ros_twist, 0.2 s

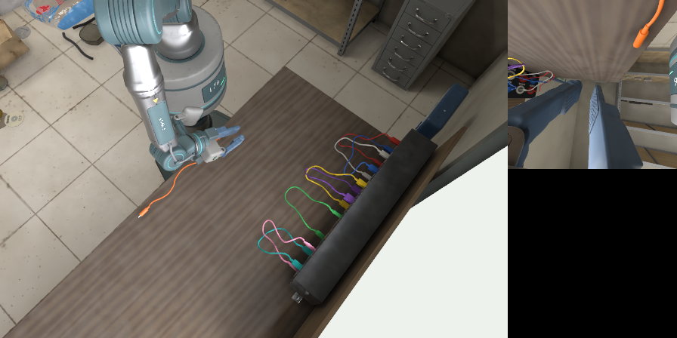R 354 -173 98, 35 81 -47, -88 46 14, 19. Base. Camera 658 -609 1067, -18 34 -92, 87 50 1

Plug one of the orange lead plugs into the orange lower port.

twist: {linear: {x: -0.200, y: -0.006, z: -0.063}, angular: {x: -0.04, y: 0.02, z: 0.81}}
gripper: {position: 0.019}
cmd_vel: {linear: {x: 0.000, y: 0.000}, angular: {z: 0.00}}
